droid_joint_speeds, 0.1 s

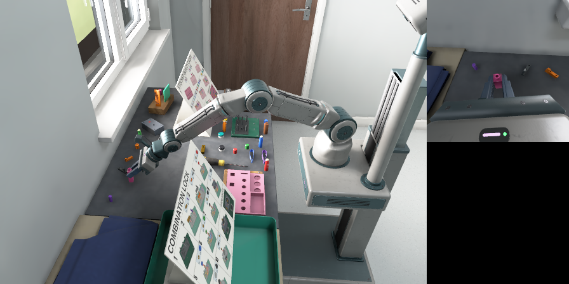R joints -15 59 -3 65 -13 8 17, 862 186 73, 74 12 -66, 16 -99 0, 16. Torso joints 470. Base. Camera 453 1161 1005, 7 -79 -61, -100 -8 0

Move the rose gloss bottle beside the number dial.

[-0.32, -0.22, -0.41, 0.55, 0.12, -0.36, 0.24, 1.00, 0.000, 0.000, 0.000, 0.00]
